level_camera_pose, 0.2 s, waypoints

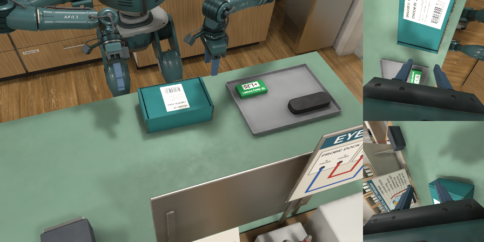R -186 770 736, 20 59 -78, -15 81 57, 55. L 100 765 821, 1 100 -3, -27 3 96, 55. Base. Camera 926, 0 79 61, 100 0 0
R454693434520559422485581557055 L525691455501600497473503596055 B500500500

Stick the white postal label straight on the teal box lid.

done
